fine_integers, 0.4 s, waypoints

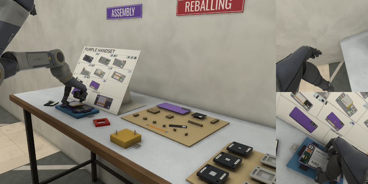R 332 -148 29, -3 12 -99, 93 -35 -7, 33, tips 15 14 110, 16 79 110, 7 45 63, -10 42 56, -22 42 51. L 493 279 445, 0 0 -100, -100 0 0, 96, tips 15 12 123, 21 -106 124, 4 -106 125, -13 -107 122, -28 -104 102. Base. Camera -424 -785 335, 89 38 -25, 40 -92 1
33227,-14841,2860,-24935,-17168,-686,3294,1538,1366,11050,1550,7869,10966,670,4452,6274,-1030,4195,5641,-2191,4176,5149,49329,27906,44524,22183,-22182,-6,9600,1509,1203,12307,2107,-10567,12423,400,-10620,12530,-1251,-10690,12154,-2811,-10438,10221,0,0,0

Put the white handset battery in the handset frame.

33393,-14731,2441,-24935,-17173,-628,1745,1553,2021,10929,1644,7186,10785,671,4454,6266,-1049,4215,5624,-2152,4177,5138,49303,27897,44538,22191,-22193,1,9600,1509,1203,12307,2107,-10567,12423,400,-10620,12530,-1251,-10690,12154,-2811,-10438,10221,0,0,1
